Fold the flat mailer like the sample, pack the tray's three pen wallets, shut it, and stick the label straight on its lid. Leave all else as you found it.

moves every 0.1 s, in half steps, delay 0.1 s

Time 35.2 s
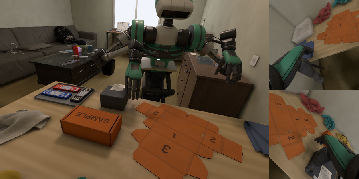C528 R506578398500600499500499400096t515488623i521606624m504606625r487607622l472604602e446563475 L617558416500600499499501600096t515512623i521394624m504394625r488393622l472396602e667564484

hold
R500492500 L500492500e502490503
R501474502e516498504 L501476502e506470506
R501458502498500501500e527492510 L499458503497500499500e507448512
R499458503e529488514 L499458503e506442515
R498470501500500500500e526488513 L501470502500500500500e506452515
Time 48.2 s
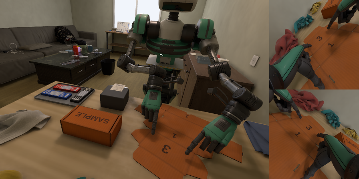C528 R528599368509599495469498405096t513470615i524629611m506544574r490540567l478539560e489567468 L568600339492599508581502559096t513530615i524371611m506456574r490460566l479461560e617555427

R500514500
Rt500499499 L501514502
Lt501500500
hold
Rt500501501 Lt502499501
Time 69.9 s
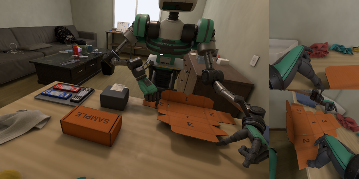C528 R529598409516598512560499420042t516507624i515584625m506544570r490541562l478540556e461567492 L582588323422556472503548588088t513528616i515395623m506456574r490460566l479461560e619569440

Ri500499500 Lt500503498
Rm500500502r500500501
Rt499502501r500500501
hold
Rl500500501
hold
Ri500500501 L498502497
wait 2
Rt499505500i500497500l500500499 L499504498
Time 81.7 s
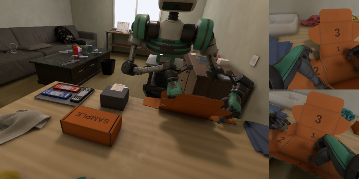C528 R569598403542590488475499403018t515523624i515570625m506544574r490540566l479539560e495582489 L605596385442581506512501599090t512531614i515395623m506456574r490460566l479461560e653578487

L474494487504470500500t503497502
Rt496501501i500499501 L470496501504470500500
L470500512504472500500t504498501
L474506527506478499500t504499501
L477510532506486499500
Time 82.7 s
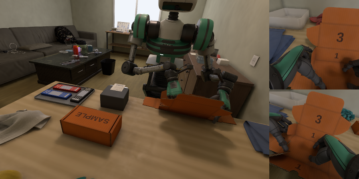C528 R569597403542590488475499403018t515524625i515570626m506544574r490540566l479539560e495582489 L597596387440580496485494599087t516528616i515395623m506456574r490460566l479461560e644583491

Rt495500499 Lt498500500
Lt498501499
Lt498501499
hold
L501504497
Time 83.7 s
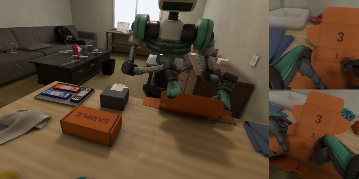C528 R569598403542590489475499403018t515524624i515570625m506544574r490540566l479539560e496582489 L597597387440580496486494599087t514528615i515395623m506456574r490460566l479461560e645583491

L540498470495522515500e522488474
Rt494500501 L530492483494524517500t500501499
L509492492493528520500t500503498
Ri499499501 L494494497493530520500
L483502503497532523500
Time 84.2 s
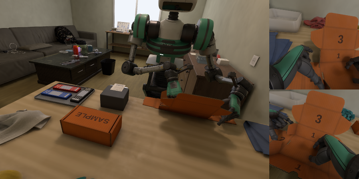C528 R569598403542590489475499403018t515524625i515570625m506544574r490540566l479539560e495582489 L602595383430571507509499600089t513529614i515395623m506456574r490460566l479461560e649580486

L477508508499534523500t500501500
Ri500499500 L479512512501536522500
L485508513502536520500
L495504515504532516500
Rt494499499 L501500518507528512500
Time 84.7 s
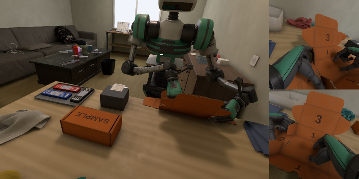C528 R569597403542590489475499403018t515524625i515570626m506544574r490540566l479539560e495582489 L597596387424557529538503592090t513531614i515395623m506456574r490460566l479461560e648580479

L503498521506518510500
L502496524505504509500
L496498525504488507500
L492500523504474507500i501501501
L489502518504470507500
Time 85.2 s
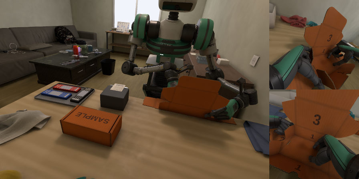C528 R569598403542590488475499403018t515523624i515569626m506544574r490540566l479539560e496582489 L598595393421550535542503591091t513531614i514393623m506456574r490460566l479461560e648580479

Ri500501500 L490504510503472505500
L490512506501482502500
Rt495500500 L491518500503490501500t504498502
R498524501t495500500 L493522499t505497503
R494520501 L493522499t506495504
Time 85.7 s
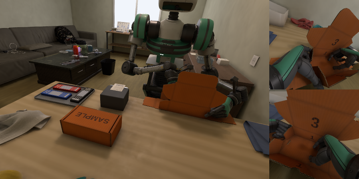C528 R569598403542590488475499403018t515524624i515570625m506544574r490540566l479539560e496582489 L596596394415547522526503597092t511532613i515393623m506456574r490460566l479461560e645582490

R477500504501500493500 L493522499503498501500t506496503i500501500
R454480508498500485500i500499499 Lt505499501i500502501
R421472515496500481500
R398476523495498482500t502499501e407492562
R387490528497494486500t504500500i500501500e394480569
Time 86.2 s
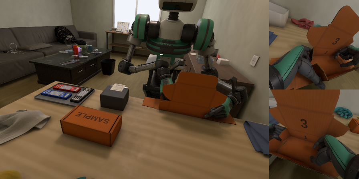C528 R558594406550586487475500403018t510524624i515569625m506544574r490540566l479539560e488583494 L596596394415549520525504597089t516529616i516393623m506456574r490460566l480462559e645583491

R388498525499490489500i500501501e395468567
R397502517500482491500t503500500e402456551
R414502510501478493500
R448500502500484496500t501500500
R480500497
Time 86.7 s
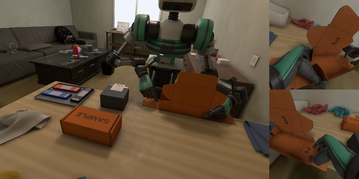C528 R534593412558581492487500401019t515523624i515571626m506544574r490540566l479539560e464574509 L596596394415550520525504597089t516529616i516393623m506456574r490460566l480462559e645583491

hold
hold
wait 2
R500504496
hold
hold
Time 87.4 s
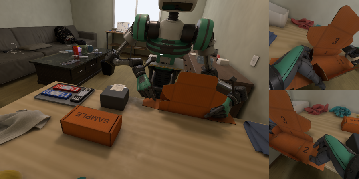C528 R533593412559581493488500401018t515524624i515571626m506544574r490540566l479539560e461573510 L596596394415550520525504597089t516528616i516393623m506456574r490460566l480462559e645583491

hold
Lt502492504
Lt502489506
hold
hold
hold
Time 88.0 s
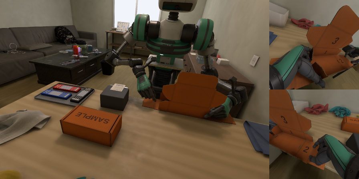C528 R533593411559581493488500401018t515524624i515571626m506544574r490540566l479539560e461573510 L596596394415549520525504597084t517523619i515392623m506456574r490460566l480462559e645583491

hold
hold
hold
hold
R499500494501496502500t500494500i500505500 L497508502
R499500489500492500500t500488500i500511500 L497500502
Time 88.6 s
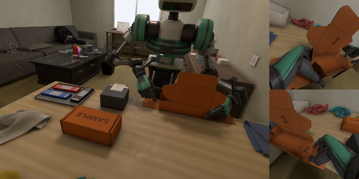C528 R533593412559581493488500401018t515524624i515571626m506544574r490540566l479539560e461573510 L596596394415549520525504597083t517523619i515392623m506456574r490460566l480462559e645583491

R498500488500492500500t500484500i500516500 L495498503505502504500
R498500492500492500500t500482500i499517500 L499500505505504504500
R497500495500492500500t500481500i500518500 L499502507
R499500494500492500500t500481499i500517499 L501504506502504503500t502495502
R498500492500492500500t500485499i500514498 L500510504t502494502
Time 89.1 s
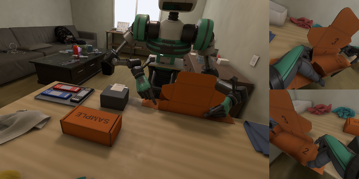C528 R532593409559581497496500400055t515499625i515595626m506544574r490540566l479539560e460571507 L596596395415548523528503596082t516521620i515392623m506456574r490460566l479461560e645582491

R497500490500492500500 L501516502t502493503
R501500493i500503499 L501520502503500501500i501504502
L499524503
R503500498
L499522503
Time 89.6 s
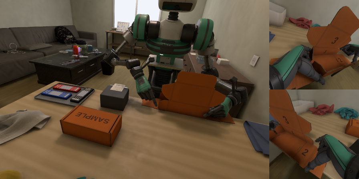C528 R532593408559581500500500400072t515488623i515605624m506544574r490540566l479539560e460571505 L596596396416549523529504596080t519518621i516391622m506456574r490460566l480461559e645582491

hold
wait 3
R503500498
hold
hold
R501500497
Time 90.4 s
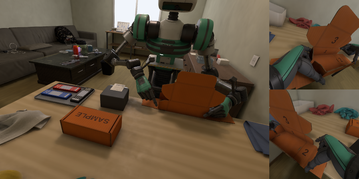C528 R532593408559581500500500400072t515488623i515605624m506544574r490540566l479539560e460571505 L596597396416549523529504596080t519518621i516390622m506456574r490460566l480461559e645582491

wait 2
Li500497499
Li500496498
Li500495498
hold
L500520500i500499499
Li501503502
hold
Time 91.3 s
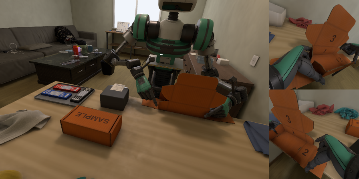C528 R532593408559581500500499400072t515488623i515605624m506544574r490540566l479539560e460571505 L596597396417550523529504595082t519518621i516385620m506456574r490460566l480461559e645582491

hold
hold
Li500507503
hold
Li499508503
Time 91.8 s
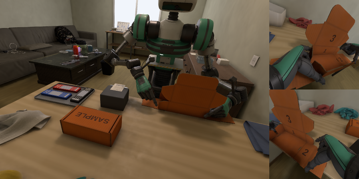C528 R532593408559581500500499400072t515488623i515605624m506544574r490540566l479539560e460571505 L596597396417550523529504596081t519518621i516386620m506456574r490460566l480461559e645582491

Li499508503
Li499508503
Li500508503
hold
hold
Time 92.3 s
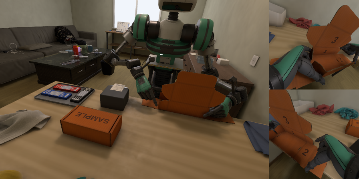C528 R532593408559581500500499400072t515488623i515605624m506544574r490540566l479539560e460571505 L596597396416550523529504596079t519518621i515392623m506456574r490460566l480461559e645582491

R511502487500496500500
R521502481500494500500
R531502501 Li501496498
R532502528
R526506542500496500500 Li502497499
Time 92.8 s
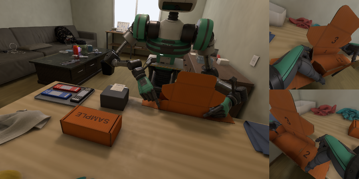C528 R536593407559581501503499400072t515488623i515605624m506544574r490540566l479539560e462572502 L596597396416550523529504596079t519518621i516392623m506456574r491460566l480462559e645582491

R521512541500490500500 Li501506503
R527516535500486500500 Lt500495502i500504502
R536516528497486499500 Li499504502
R545512514497486499500i501498501
R547510501497488499500
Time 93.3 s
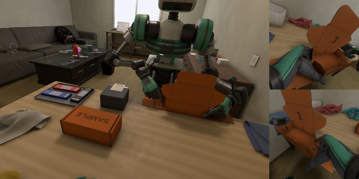C528 R543595417559581504510498401073t515488623i514607623m506544574r490540566l479539560e462573507 L596597396416550523529504596079t519517621i517390622m506456574r491460566l480461559e645582491

R548506487497490499500i502497501
R546502476
R545500470502492499500i507499501
R531498469503496501500i505501501
R499484498500504500500i503501500
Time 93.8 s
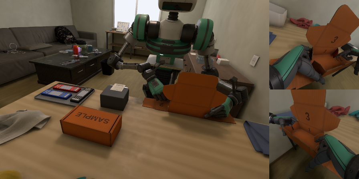C528 R553596414559581506516496401071t515488623i515603624m506544574r490540566l479539560e468576501 L597597395416550522528504596079t519517622i516390622m506456574r490460566l480461559e646582491

R478474533500510500500i502502500
R457480541503516501500 L493520504
R447494523504522500500i500502499
R450510489504528500500i498501499
R463516463505532501500
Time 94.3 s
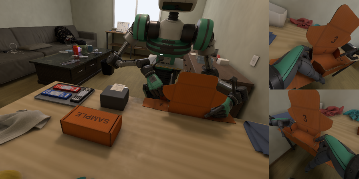C528 R547592418559581501506497400072t515488623i518605624m506544574r490540566l479539560e465575507 L597597395416550522528505596079t519517622i516390622m506456574r490460566l480461559e646582491

R482512453504536500500i498503499
R492506454503540501500e541524491
R489504453503542501500
R484506452503540501500
R489506453504540500500
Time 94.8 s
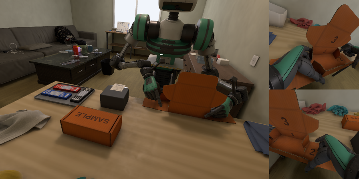C528 R541594408557581485474501403072t515488623i516606624m506544574r490540566l479539560e472579507 L597597395416550522528504596079t519517622i516390622m506456574r490460566l480461559e646582491

R504506459504540500500
R522504469503538498500
R531502482503536498500
R537502497505532497500t503502501e559514487
R542500509505528497500e543508487
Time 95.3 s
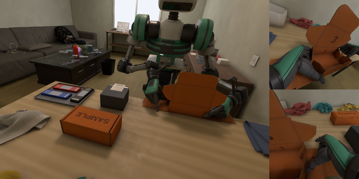C528 R542595399551581470444504417073t512487622i516606624m506544574r490540566l479539560e487585502 L597597395416550522528504596078t519516622i516390622m506456574r490460566l480462559e646582491

R538498515503520498500t506501500e532504491
R529498514503510498500
R502498496499492498500t503498499
R478496478492476498500t502497499
R454496480488468495500t500495498
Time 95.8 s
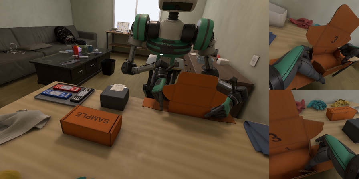C528 R549595401549580465434508425069t517490623i516606624m506544574r490540566l479539560e493586501 L597597395416550522528505596078t519516622i516390622m506456574r490460566l480461559e646582491

R448498497488468491500t499494497
R464500505492478493500t498498500
R485500502t498501501
hold
hold
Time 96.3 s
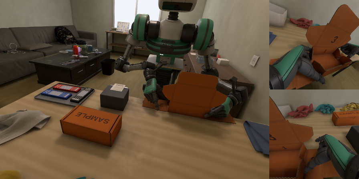C528 R540594400558576470451503413073t516486622i516606624m506544574r490540566l479539560e480583505 L597597395416550522528505596078t519516622i516390622m506456574r490460566l480461559e646582491

hold
hold
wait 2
R498502497
hold
hold
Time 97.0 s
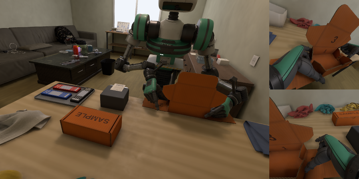C528 R540594400558576470451503413073t515487622i516606624m506544574r490540566l479539560e480583505 L597597395416550522528505596078t519516622i516390622m506456574r490460566l480461559e646582491

R501502497
hold
R500502500500492500500t499510502i499495502
R498500504500476500500t499515502i499489502
R496498505498464501500t500515502i500489502
R495498503498460501500i500488500e443468484
R499500498498462497500i500490500
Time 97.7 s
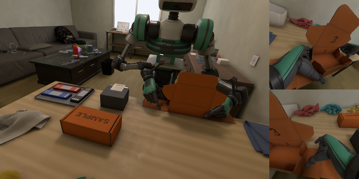C528 R540593401562576480467502406054t515501625i515595626m506544574r490540566l479539560e474580504 L597597395416550522528505596078t519516622i516390622m506456574r490460566l480461559e646582491

R501504493497464490500t500506499i500501500
R506504487497464486500t500515497i500505501m500500499r500500499l500500499
R509506483496466481500t500494499i500508500m500499500r501500500l500499500
R514504480498470480500t500496499i500498499m500499500r500501500l500500501
R517506481499472487500t500495500i500492499m500500501r500500501l500500501
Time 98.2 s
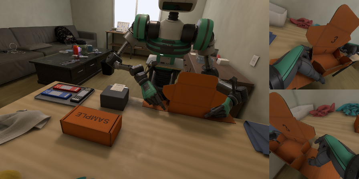C528 R542594400573569499498500400045t515509625i515595626m506543574r490540566l479539559e465573499 L597597395416550522528505596078t519516622i516390622m506456574r490460566l480461559e646582491

R521502484499474494500t500504500i500495501m500501500
R522502485499474498500t501524498i501481501m500500498r500500498l500501498
R522502490500478500500t500501500i500498500m500500499r500500499l500500499
R517502497502486499500t500507499i501492499m500500499
R514502508t499497500i499498498m500500501r500500501 L493520504508504507500
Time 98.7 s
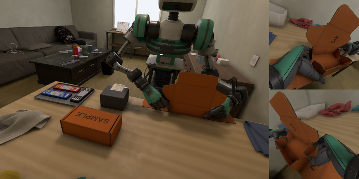C528 R547594398574566514519499402030t516517624i515581626m506543573r490540565l478539559e467571490 L597597395416550522528505596078t519516622i516390622m506456574r490460566l480462559e646582491

R508500518t500496500i500501499l501500501
R506500522500504500500t500491500i500506499 L494520506508506507500
R505502520500506500500i501507500 L496520505508508507500
R506502515500506500500i501505500 L496520505
R503502510501504502500 L496520505507506505500
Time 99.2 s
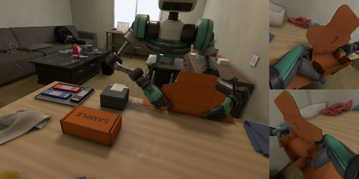C528 R549594402575565513518499402042t515509624i515588625m506543574r490540566l479539560e466572493 L597597396417550526532504595078t519516622i516390622m506456574r490460566l480462559e646582489

L496520505
R497502499500502500500i500498500
R488500495501506502500i500497501
R470498492500512504500i500496501
R455494510498516513500
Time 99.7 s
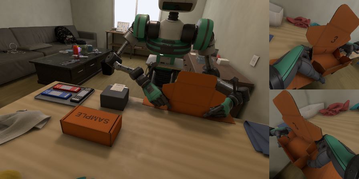C528 R547594403574566510514500401044t515507624i515589625m506543574r490540566l479539560e466572495 L597597396418550527533504594078t519516622i516390622m506456574r490460566l480462559e647582489

R446494542496520521500i500498500
R444494571494522522500
R443496585495524512500
R440500585495522503500
R435502581496518498500e443438606
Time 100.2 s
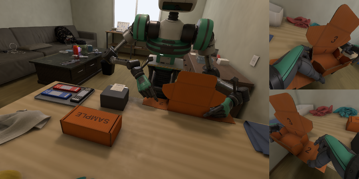C528 R533593417565575494495496400042t515507624i515586626m506543574r490540566l479539560e456568511 L597597396418550527533504594078t519516622i516390622m506456574r490460566l480462559e647582489

R447502560498510497500
R473502529
R494502506
R501502497500500500500
hold
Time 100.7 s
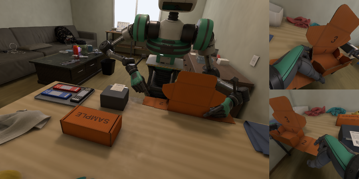C528 R525593427566574488488495401042t515507624i515586626m506543574r490540566l479539560e447558527 L597597396418550527533504594078t519516622i516389622m506456574r490460566l480462559e647582489

hold
Lt499504498i500495497l498500500
Lt499507497i500491495
Lt499509496i501489494
Lt497506497i501490495
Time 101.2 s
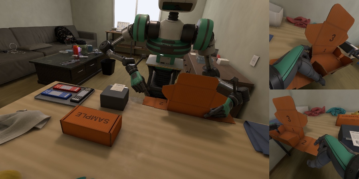C528 R525593427566574488488494401042t515507624i515586626m506543574r490540566l479539560e447558527 L597597396418551527534504594086t518521620i516383618m506456574r490460566l480462559e647582489

Lt496501500i502500501
Lt499496502i501507504
Lt502494502i501507504
Lt503494503i500507504
Lt504490504i500507504
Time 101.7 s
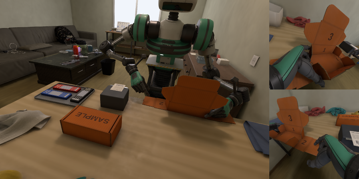C528 R525593427566574488488494401042t515507624i515586626m506543574r490540566l479539560e447558527 L597597396418550527534504594089t516522619i517381618m506456574r490460566l480462558e647582489

Lt503487506i499507504
Li498510505
Li499511505
Li499510504
hold
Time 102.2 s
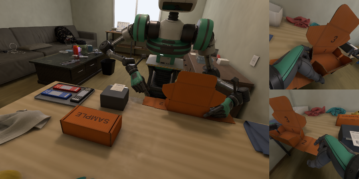C528 R525593427566574488488494401042t515507624i515586626m506543574r490540566l479539560e447558527 L597597396418550528534504594078t518515622i515388621m506456574r490460566l480462558e647582489

R501500497e519522512
Re539542524
Re554556529
Re560556528
Re566556527
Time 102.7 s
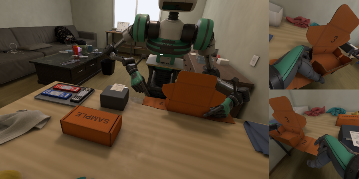C528 R525593427566574488488494401042t515507624i515586626m506543574r490540566l479539560e454564531 L597597396418550528534504594077t518515622i515390622m506456574r490460566l480462558e647582489

R501500497e574554525
Re582554522
Re581546516
hold
Re520510503
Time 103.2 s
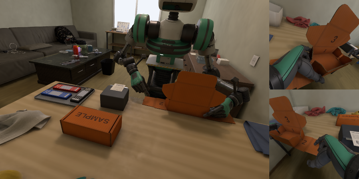C528 R525593427566574488488495401042t515507624i515586626m506543574r490540566l479539560e472578537 L597597396418550528534504594077t518515622i515390622m506456574r490460566l480462558e647582489

hold
hold
hold
Li501490495
hold
hold
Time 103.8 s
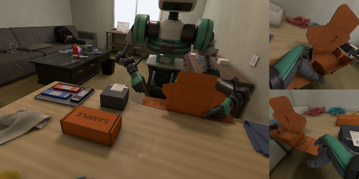C528 R525593427566574488488494401042t515507624i515586626m506543574r490540566l479539560e475579537 L597597396418550528534504594079t518515622i515386620m506456574r490460566l480462558e647582489

Li501492495
Li501496498
Li501500500
hold
hold
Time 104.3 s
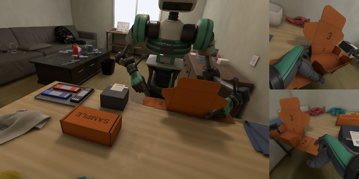C528 R525593427566574488488494401042t515507624i515586626m506543574r490540566l479539560e475579537 L597597396418550528534504594083t518515622i516377615m506456574r490460566l480461558e647582489

hold
R466510522486502499500 L495522503
R440524544474502499500
R446546547475498500500 L495524503
R475560528485494502500
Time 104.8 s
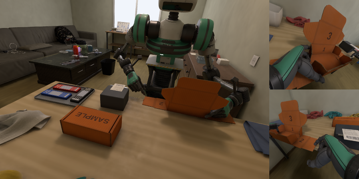C528 R518596432566572479487483402042t515507624i515586626m506543574r490540566l479539560e472574546 L597597396418551527534504594082t518514622i516378615m506456574r491460566l480461558e647582489

R499556507494494501500
R514540497
R535520489
R550506487498498501500
R541494488495494503500
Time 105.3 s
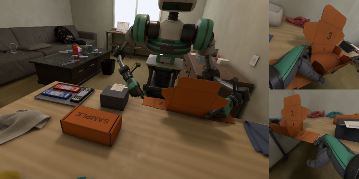C528 R521606434566572478491479403042t515507624i515586626m506543574r490540566l479539560e470571550 L597597396418551527534505594083t519514622i516378615m506456574r491460566l480462558e647582489

R521484488490488503500e491502484
R501474486484482504500i500501500e460486474 L495522503
R495466482478476506500
R494460478475472509500
R500456475474472508500
